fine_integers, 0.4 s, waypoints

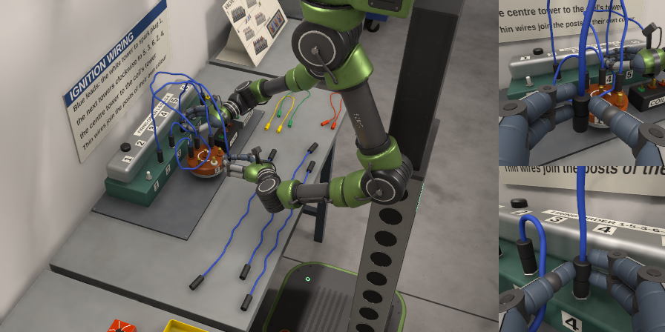R 610 -94 110, 87 46 -17, 48 -87 11, 10, tips 0 -14 144, 12 14 146, -12 13 146. L 372 76 169, 93 -32 -17, -34 -93 -14, 10, tips 0 14 144, 12 -13 146, -12 -14 145. Base. Camera -192 1327 1420, 27 -68 -68, -93 -37 0
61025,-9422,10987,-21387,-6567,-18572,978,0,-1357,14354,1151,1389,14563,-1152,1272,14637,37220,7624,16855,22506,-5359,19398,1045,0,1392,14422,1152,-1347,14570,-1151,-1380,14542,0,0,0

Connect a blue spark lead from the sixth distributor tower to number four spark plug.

60911,-9441,10754,-21604,-6528,-18453,0,0,1304,12881,1151,-814,13564,-1152,-1130,13437,37334,7596,16828,22520,-5368,19383,0,0,-247,13707,1151,365,13729,-1151,160,13891,-12,-13,-1
